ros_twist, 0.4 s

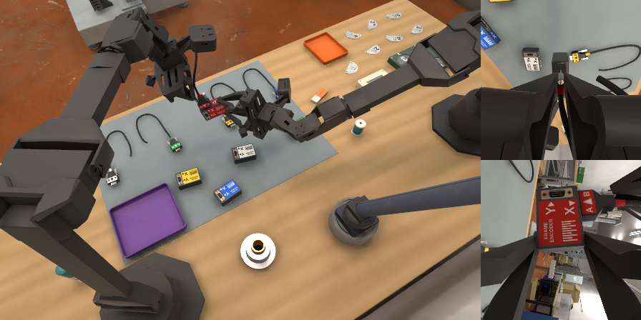R 366 132 135, 86 48 -15, 5 21 98, 39. L 385 197 188, -7 -30 -95, 96 -29 2, 5. Camera -88 302 678, 47 -21 -86, -48 -88 -5

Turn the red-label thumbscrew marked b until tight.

right_twist: {linear: {x: 0.000, y: 0.000, z: 0.000}, angular: {x: 0.00, y: 0.00, z: 0.00}}
right_gripper: {position: 0.029}
left_twist: {linear: {x: -0.002, y: 0.003, z: 0.000}, angular: {x: 0.01, y: 0.01, z: -0.02}}
left_gripper: {position: 0.021}
